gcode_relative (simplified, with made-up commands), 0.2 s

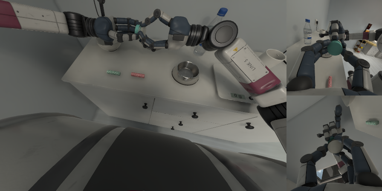R 588 80 212, 5 100 -6, -37 -4 -93, 29, tips 0 -21 143, 23 10 146, 0 26 146, -23 2 145. L 590 110 201, 0 -100 -1, -98 0 20, 30, tips 0 25 144, 23 -17 147, 0 -22 146, -23 -77 145. Camera 243 13 405, 45 9 -89, 20 -98 0

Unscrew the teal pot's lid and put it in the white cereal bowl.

T1 G91 G1 X0.0 Y0.0 Z0.0 A0.0 B0.0 C0.0 S14.6
T2 G91 G1 X-0.5 Y0.7 Z0.0 A0.0 B0.4 C-0.2 S15.3
T2 M100 (thumb) 0.0 25.2 13.5
T2 M100 (index) 0.0 -21.3 12.5
T2 M100 (middle) 0.0 -24.0 11.9
